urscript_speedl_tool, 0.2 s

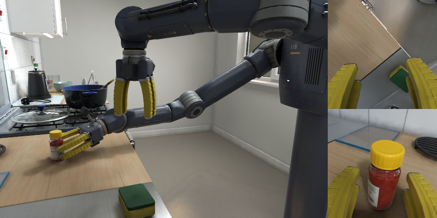R -363 316 758, -74 26 -62, -64 1 76, 69. L -81 165 662, 0 100 0, 95 0 -31, 71. Camera 1255, 0 22 98, 100 -1 0

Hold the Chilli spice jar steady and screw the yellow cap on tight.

speedl(in_tool([-0.002, -0.004, -0.046, 0.00, 0.00, 0.00]), a=5) # right
rq_move(96) # right
speedl(in_tool([0.000, 0.000, 0.000, 0.00, 0.00, 0.00]), a=5) # left
rq_move(93) # left
